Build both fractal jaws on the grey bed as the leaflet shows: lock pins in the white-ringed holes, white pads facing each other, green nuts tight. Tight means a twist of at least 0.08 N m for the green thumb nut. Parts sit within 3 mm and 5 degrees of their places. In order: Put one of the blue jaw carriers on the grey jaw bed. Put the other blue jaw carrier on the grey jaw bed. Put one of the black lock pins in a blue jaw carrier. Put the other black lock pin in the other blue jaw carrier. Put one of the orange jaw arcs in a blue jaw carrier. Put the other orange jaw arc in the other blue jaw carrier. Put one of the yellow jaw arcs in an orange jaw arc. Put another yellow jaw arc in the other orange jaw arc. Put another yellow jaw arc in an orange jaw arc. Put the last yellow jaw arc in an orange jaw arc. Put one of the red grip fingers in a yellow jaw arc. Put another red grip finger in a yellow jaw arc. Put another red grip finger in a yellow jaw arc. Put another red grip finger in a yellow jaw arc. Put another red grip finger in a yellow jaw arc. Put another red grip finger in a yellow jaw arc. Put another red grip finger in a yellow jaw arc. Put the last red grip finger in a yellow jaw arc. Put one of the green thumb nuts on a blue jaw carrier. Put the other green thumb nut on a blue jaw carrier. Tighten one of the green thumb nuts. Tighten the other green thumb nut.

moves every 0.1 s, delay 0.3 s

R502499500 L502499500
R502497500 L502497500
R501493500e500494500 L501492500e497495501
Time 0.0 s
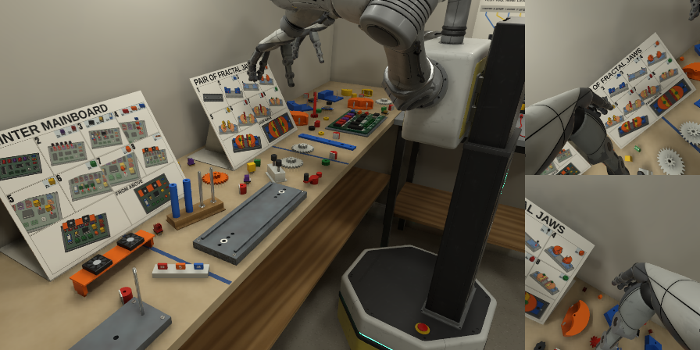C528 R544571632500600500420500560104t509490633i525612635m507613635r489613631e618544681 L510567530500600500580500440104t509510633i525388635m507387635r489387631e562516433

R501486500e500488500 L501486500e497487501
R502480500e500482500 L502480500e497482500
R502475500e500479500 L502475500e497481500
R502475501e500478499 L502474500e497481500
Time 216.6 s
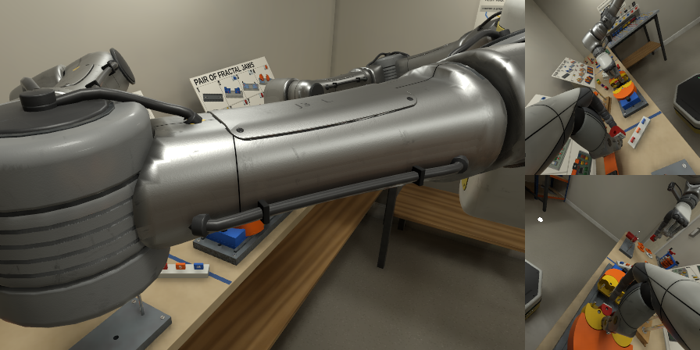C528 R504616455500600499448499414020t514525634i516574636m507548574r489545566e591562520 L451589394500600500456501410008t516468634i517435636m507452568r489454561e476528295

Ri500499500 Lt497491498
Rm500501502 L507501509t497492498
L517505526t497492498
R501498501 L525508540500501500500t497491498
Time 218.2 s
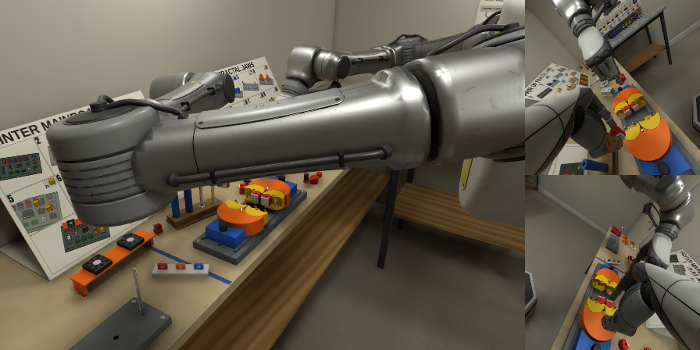C528 R515598466500600500429500429018t515527634i516575635m507547580r489543571e605552528 L482601446501600500452500412008t516468634i517435636m507452568r489454561e467541335

R525487524500516499500 L512515518t497492497e506512521
R516491515501510499500 L506513509t497492497e504509511
L503511503t497492498e503508506
R502499500 L500509500501500500500t497492498
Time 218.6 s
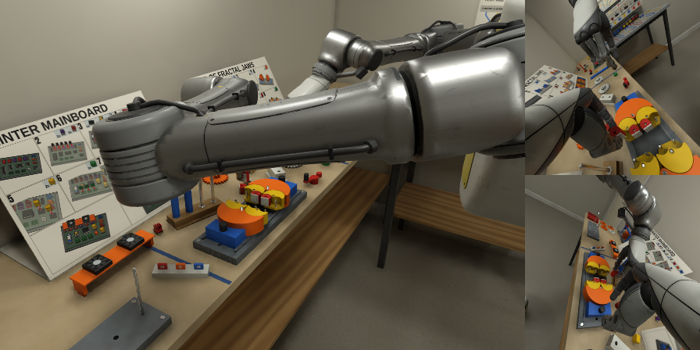C528 R528591480499600500411499454018t515526634i516575635m507547580r489543571e628543532 L492607461501600500451500413008t516468634i517435636m507452568r489454561e470547352

R500500499500500500500 L500507499t497492498
L501504499t497491498
L501501499t497491498
R501499498 L501500499t497491498
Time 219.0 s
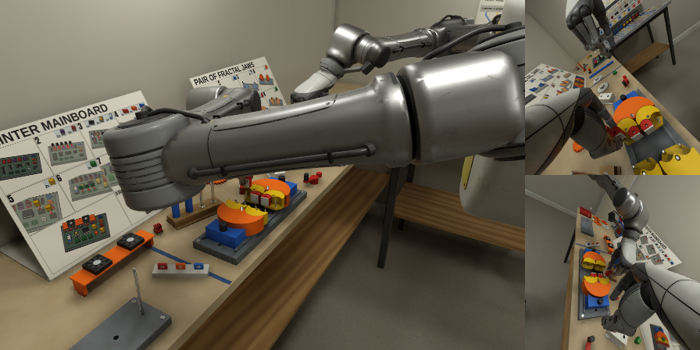C528 R531589483500600500408500460018t515526634i516575635m507547580r489543571e634540532 L492611463501600501451501413008t516468634i517435636m507452568r489454561e471550355

Lt497492498
Lt497492498
Lt497492498
Lt497492498
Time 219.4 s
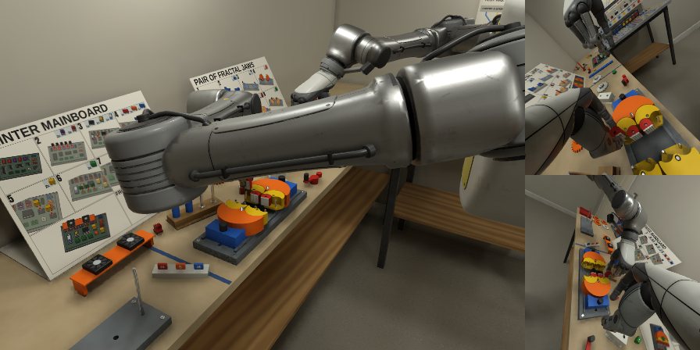C528 R531589483500600500408500460018t515527634i516575635m507547580r489543571e634540532 L493612463501600501451501413008t516467634i517435636m507452568r489454561e471551355

Lt497491498
L500499498t497491498
R500499498 L499499497t497491498
Lt497492497
R500499498 Lt497492497
R500499498 Lt497492497
Lt497492498
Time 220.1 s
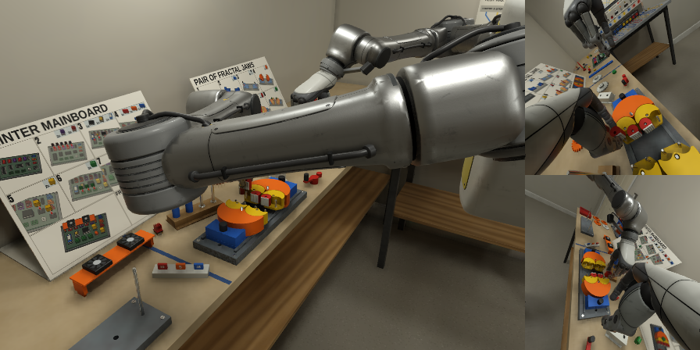C528 R531589483500600500408500460018t515527634i516575635m507547580r489543571e634540532 L492612463501600501451501413008t516467634i517435636m507452568r489454561e471551354

L501499499500501500500t497492498
L501501499500503500500t497492498
L501502499500504500500t497491498
L500503499t497491498
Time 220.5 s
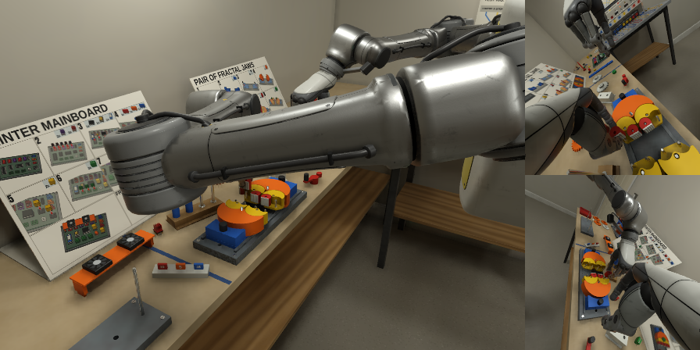C528 R531589483500600500408500460018t515527634i516575635m507547580r489543571e634540532 L492613463501600501451501413008t516468634i517435636m507452568r489454561e471551354

L500502499500501501500t497492498
Lt497492498
Lt497492498
L500499498t497492498
